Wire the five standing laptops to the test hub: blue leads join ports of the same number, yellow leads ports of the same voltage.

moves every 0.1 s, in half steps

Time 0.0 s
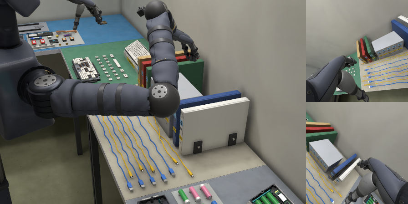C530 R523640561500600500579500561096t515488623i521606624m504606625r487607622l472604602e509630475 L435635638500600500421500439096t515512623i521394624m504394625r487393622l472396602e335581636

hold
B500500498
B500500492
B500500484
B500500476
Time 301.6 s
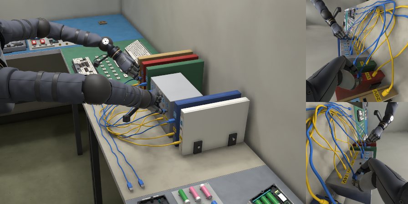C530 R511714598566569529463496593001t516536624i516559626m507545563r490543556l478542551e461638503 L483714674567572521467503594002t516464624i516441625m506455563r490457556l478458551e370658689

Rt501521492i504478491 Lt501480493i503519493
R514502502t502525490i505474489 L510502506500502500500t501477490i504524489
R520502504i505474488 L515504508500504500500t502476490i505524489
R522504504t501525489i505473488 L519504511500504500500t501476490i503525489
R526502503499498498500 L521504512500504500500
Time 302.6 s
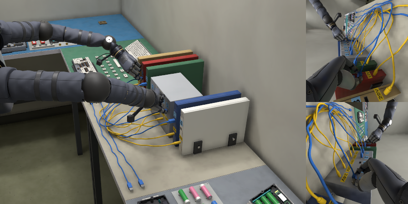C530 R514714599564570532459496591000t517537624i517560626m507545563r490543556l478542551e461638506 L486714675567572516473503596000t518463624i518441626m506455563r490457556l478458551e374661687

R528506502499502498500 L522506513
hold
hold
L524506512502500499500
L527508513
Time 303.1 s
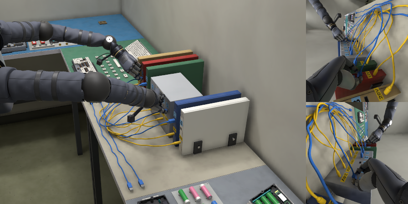C530 R514714599564570532459496591000t518538624i517560626m507545563r490543556l478542551e461638506 L486714675567572516474503597000t519463623i518440626m506455563r490457556l478458551e375661686

L528508515501500497500
hold
L527508513
hold
hold
R519502502t500513496i502485495 L518506509t499489496i501514495
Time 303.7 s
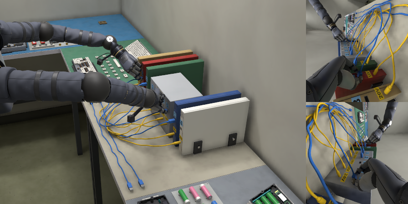C530 R514714599564570532459497591000t518537624i517560626m507545563r490543556l478542551e461639506 L486714675568572515475503597000t520462623i518440626m506455563r490457556l478458551e375661686

R510500502t500499500i500499500 L510504506t499500500i500501500
R504500500t500499500i500501500 L506504504t500502500i500499500
R499498498t500498500i500503500 L500502500t500503500i500498500e492490506
R493494499t500497499i500503499 L492496497t500503500i500497500
R489488496t499493500i499504499m500499503r500499502l500499501 L486488498t500503500i500496500
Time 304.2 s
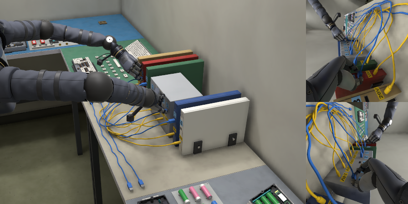C530 R514713599565569531460497592005t518534624i517564626m507545563r490543556l478542551e461637504 L486713675568571516474503597006t520466623i517436626m506455563r490457556l478458551e373659688

R479478490500502500500t498494500i498503499m500499507r500500504l501497503 L479478493500498500500m500500501r500501501l500500501
R474472484500506500500i499501500m500498507r500499505l501498505 L470470490500492500500t498503500i499499499m500501505r500502503l500501504
R469472473500516500500t498498500i499499500m500498505r500499503l500499503 L462470488503484501500t497503501i498500499m500502507r501503505l500501503
R466476463500522500500m499499504r500497504l500500502 L457474486503476501500t496503501m500502508r500502506l501502505
R470482466500522500500r500498504l500500502 L462482488500476500500m500502504r500501504l500500503
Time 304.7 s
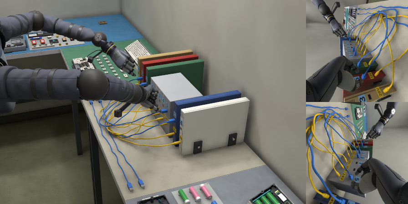C530 R506706592569569522472497596010t516529624i515566626m506542571r490541562l478539555e459631495 L476706673565571526461502592010t516470624i516434625m506457571r490460562l478460555e363651694

R478486473499518498500 L472488489500480500500i499501500m500501503l500500503
R485492479497516499500m500501502r500500502 L478492491500484500500m500500502r500500502l500500502
R487492478498516501500r500500502l500500502 L479494493500484500500r500500502
R486494476500518500500 L479496493501484502500r500500502
R487496473500518500500m500501501 L479494490501482502500m500499501r500500502l500500501
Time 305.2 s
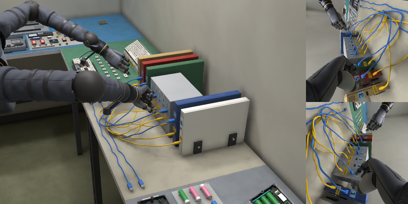C530 R501704585572569510488498599011t516529624i515565626m506543573r490540566l478539558e458629489 L470705671560571537447501585010t515471624i515435625m506457573r490460565l478460558e359639696

R488498472500518500500l501500501e496494487 L480496492500480500500m500499501
R491496473499518498500l501500501e496494487 L481496498500480500500m500499501
R492498466497522499500e496502487 L479500499502476499500l501501501
R494502452498530501500e494504479 L477502498502468499500
R494506443500534500500e494508479 L474502497502464499500
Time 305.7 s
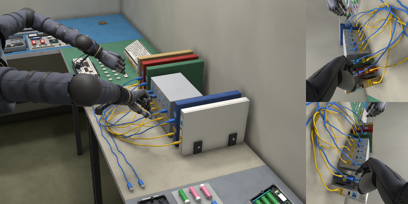C530 R499704573572569493511498599011t516529624i515565626m506544574r490540566l479539559e456629484 L463704671549571551428501569010t515471624i515435625m506457574r490460566l479461559e353648696

R495506440499536498500e494514479 L474502497504462498500e497534495
R496504439497536499500e493528477 L475504499504462498500
R495504442497536499500 L475504499503462501500
R495506442497536499500 L477504498503462501500
R497506441499536498500 L477504498503462501500
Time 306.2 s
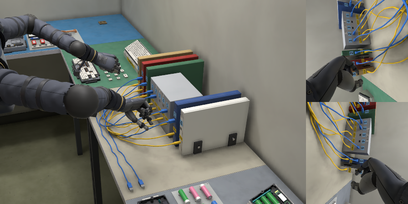C530 R498705556566568468544499590011t516529624i515565626m506544574r490540566l479539559e454634478 L455705671528569567408500539010t515471624i515435625m506457574r490460566l479461560e355655695

R497506441499536498500 L475506499503464501500
R497504441497536499500 L475504499503464501500
R497504441497536499500 L475504499503462501500
R497504441497534499500e496504493 L476504501504462500500
R496510444497534499500e499504498 L476510501504464500500
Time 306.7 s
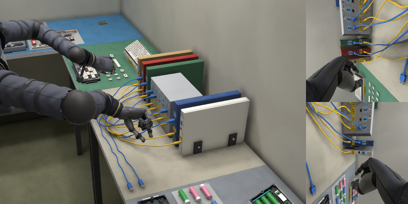C530 R497707538552567447571500570011t516529624i515565626m506544574r490540566l479539559e453637475 L448706671503567574400499505010t515471624i515435625m506457574r490460566l479461560e363661692

R496518448499532498500e501508502 L476520501503466501500
R495534458499528498500 L478536500503470501500
R492552466498526501500 L479552497502474499500
R490566471498522501500 L480566496502478499500e517534480
R488572477499518498500 L483572497501480502500e516534479
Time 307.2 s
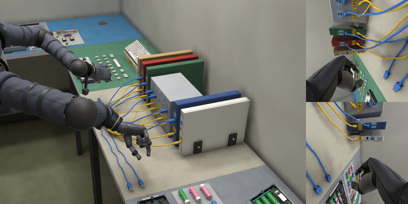C530 R494720528538566435586500551011t516529624i515565626m506544574r490540566l479539559e454643477 L441720671484566573402500479010t515471624i515435625m506457574r490460566l479461560e368669687

R489572479499518498500 L483572497501482502500e512536479
R488568481500518500500 L482568496502482499500e509536478
R490554485500514500500 L485554496502486499500
R495536489500508500500 L490536498500492500500
R497518495500504500500 L495518498500496500500
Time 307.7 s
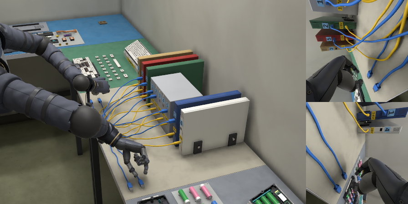C530 R492734523530566431592500539011t516529624i515565626m506544574r490540566l479539559e454653482 L437734670475566571406500467010t515471624i515435625m506457574r490460566l479461560e371677681

R497506499 L497506499
hold
hold
R500506500 L500506500
R502514499 L500514500
R503524501 L500524500500502500500
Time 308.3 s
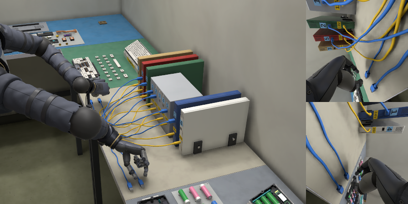C530 R492737523530566431592500539011t516529624i515565626m506544574r490540566l479539559e454655482 L437737670475565571406500467010t515471624i515435625m506457574r490460566l479461560e371678681

R503532501498502501500 L502532499
R501532502e504516521 L500532500499502498500
R501526502500500500500 L500526500
R500516500 L500518500
R499510498 L499512498
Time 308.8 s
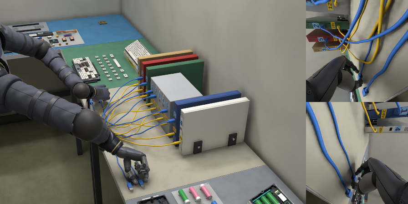C530 R492743523529565430592500539011t516529624i515565626m506544574r490540566l479539559e455658486 L437744670476566571405500468010t515471624i515435625m506457574r490460566l479461560e370681679

R500506500
hold
Lt500501500
hold
Rt500504500i500495500 Lt500496500i500504500
R500502500 L500502500i500505500
R500504500t500505500i501494500 L500504500t501495500i501506500
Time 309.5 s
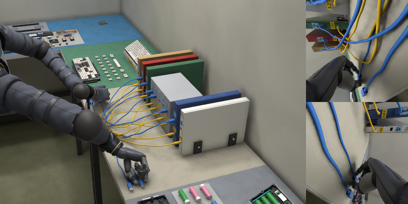C530 R492744523529565430592500539008t515531624i515563626m506544574r490540566l479539559e455659486 L437744670476566571405501468007t514469624i515437626m506457574r490460566l479461560e370682679

Rt500504500i501492499 Lt501495500i501506500
Rt500504500i501492499 Lt501495500i501507500
Rt500504500i501491499 Lt500495500i501508499
Rt501500500i501491499 Lt500499500
Rt500503499i501492498 Lt501493497i502511496r500500499l500500499
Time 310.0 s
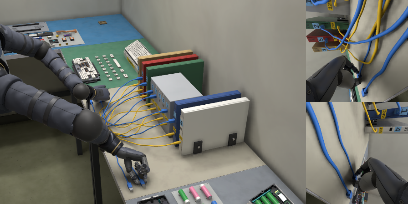C530 R492744524530565430592499539003t515534625i515561627m506544574r490540566l479539559e455659486 L437744670477566572405501468003t514465625i515439627m506456574r490460566l479461560e370682679

Rt501510497i502486495m500500498r500500498l500500499 L498504501499500503500t502486495i503518494m500500497r500500497l500500497
Rt502517494i504481492m500500497r500500497l500500497 Lt502481493i504522492l501500497
Rt502517494i504479492m500500497 Lt502483494i504521492m500500497r500500497
Rm500500497r500500497 Li504521492m500500497r500500497l501499498
Ri503478492m500500497r500500497l501501498 Lm500500497l501500498
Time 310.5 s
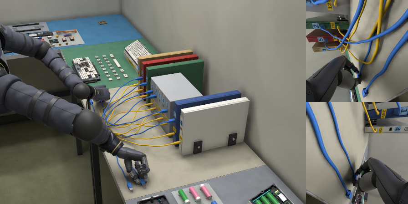C530 R493744523530565430592499539000t515537624i516560627m506544571r490540563l479539557e455659486 L437744670476566572405501468000t515463624i517440627m506456570r490460562l479461556e370682679

Rm500500497l501501498 Lm500500497r500500497l500500498
R496500497m500500497r500500497l501501498 L496502497m500500497r500500497l500500498
R496490497m500500497r500500497l500500498 L495494498
R494474496500496500500t502514495i503482493m500500497l500500498 L492476497498504501500m500500497r500499497l500499498
R489458496500492500500t501509498i502488496m500500497r500501497l500500498 L489460496500510500500t503486495i501518493m500500497l500499498e488474521
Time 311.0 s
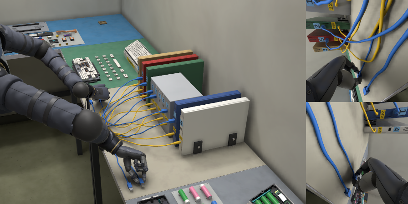C530 R492741523530565431592500540001t515535624i516558626m506544566r490540559l479540553e454657484 L437741670477566572405500469000t515464624i518441627m506456566r490460558l479460553e369681680

R474452493501484502500t501507498i502490496m500500497l500501498 L477452489500518500500t502491497i499513495
R463452489501474502500t501509498i502490497m500501498e478476437 L466452486498526501500t502493498i499511496m500499498r500499499l500499499
R458456488500466500500t502511497r500502499l500501499e467484425 L460456482497532499500t502491497r500498499
R456462488500464500500t501513496i501488496e459490422 L458460479499536498500t501488496i502512496
R459466494500462500500t501513496i502485495e454492427 L465464475500538500500t501486496i503514496
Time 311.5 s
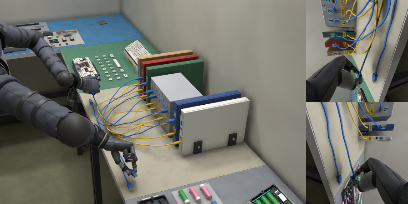C530 R483729521546566441579500562002t516535624i516559626m506545563r490542557l478541551e448652467 L429729665496567574400500495002t517465624i516441626m507455563r490458556l478459551e358671689

R466468499503462501500t501514495i503483494m500500499r499501499e451488429 L477466471498538501500t501485495i503516494r499499499
R482468509503464501500t501516494i503482493e458484443 L502468459498536501500t500487496i502515495
R498466519501466502500t501518493i503480492 L529468445500534500500t500491498i501511497
R513466530500466500500t501515495i502483494 L550468435500534500500i501510497
R522470536501466502500t501513496i503485495 L562468427497534499500r500500501
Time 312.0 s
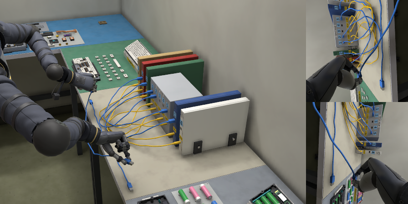C530 R480720526563567460553500585002t515535624i516558626m506545563r490543556l478542551e438647454 L432720652522567571404500529002t516465625i516441627m507455563r490457556l478459551e357667691

R526470538501466502500t501511497i502487496 L565468425497532499500e558492487
R523466538503466501500t501510497i502488496 L565466425497532499500e563488482
R522466536503466501500t501512496i502487495 L565466425498534501500e558486482
R522466536503466501500t501514495i502485494 L566466427498534501500t501489496i502511496e557484480
R523468538503468501500t502516495i503484494 L566466427497534499500t500487496i502513496r500500499e556482478
